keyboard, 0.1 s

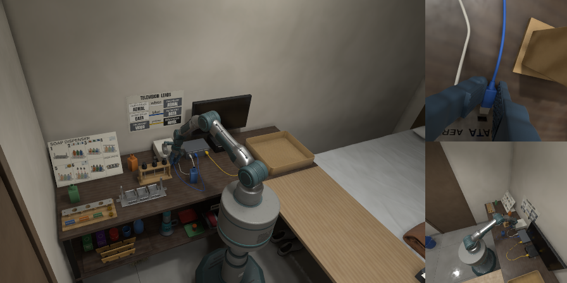R -163 1409 1628, -21 97 -11, -88 -24 -41, 15. Base. Camera 1454, 6 59 81, 99 -10 0

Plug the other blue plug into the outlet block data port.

> a1 w2 x7
